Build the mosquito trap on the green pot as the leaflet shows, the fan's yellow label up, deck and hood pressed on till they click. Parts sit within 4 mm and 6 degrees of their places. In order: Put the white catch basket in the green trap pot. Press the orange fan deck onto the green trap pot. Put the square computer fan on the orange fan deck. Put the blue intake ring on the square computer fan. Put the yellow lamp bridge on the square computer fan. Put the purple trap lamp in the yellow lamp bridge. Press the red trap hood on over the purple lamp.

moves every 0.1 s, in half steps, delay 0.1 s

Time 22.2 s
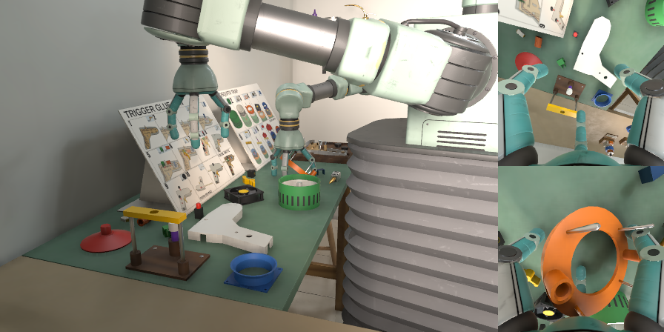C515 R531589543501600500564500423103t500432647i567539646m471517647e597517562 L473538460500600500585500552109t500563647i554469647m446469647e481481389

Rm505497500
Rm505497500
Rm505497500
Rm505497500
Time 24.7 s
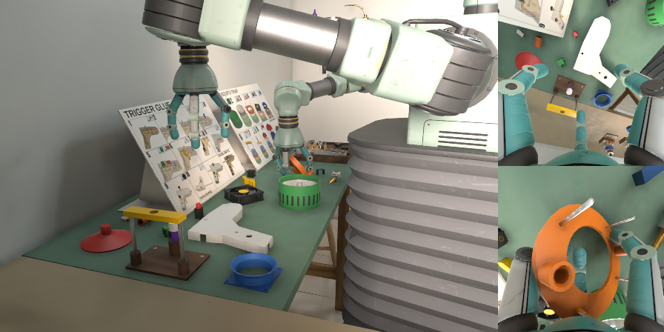C515 R531587543502600502564500423048t500476642i551527650m512491627e596515562 L474538459500600500585500552109t500563647i554469647m446469647e480481389

Rt500458502i517512498m446533517
Rt500453500i518513496m428544513
Rt500479500i508507496m447532509
Rt500498501i502502498m475515502
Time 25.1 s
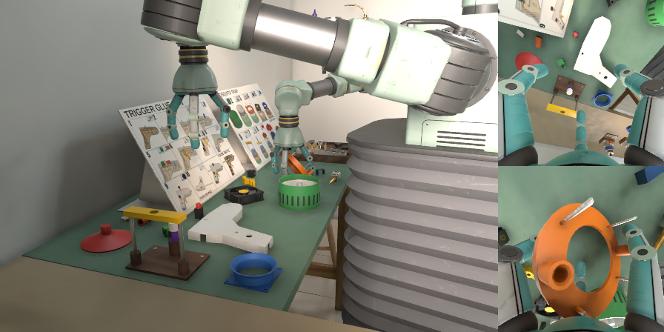C515 R531586543501600501564500423101t500437645i569539648m470517645e597516563 L473538460500600500585500552109t500563647i554469647m446469647e480481389

Rt500507502m496503501
hold
Rm501500501
hold
hold
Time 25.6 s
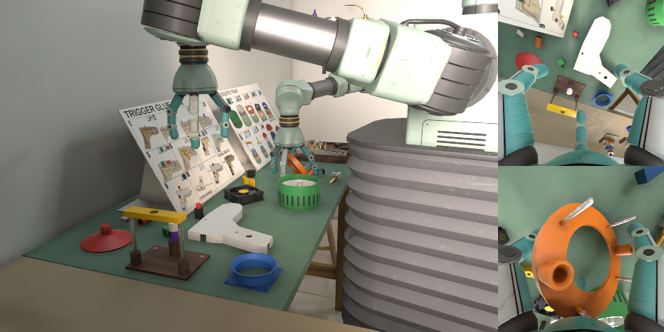C515 R531586543500600500564500423124t500436646i571541647m445532647e597516563 L473538460500600500585500552109t500563647i554469647m446469647e481480389

Ri498499500
Ri496498500
Ri495497500
Ri495497500
Ri495497500
Ri495497500
Ri495497500
Ri494497500
Ri495497500
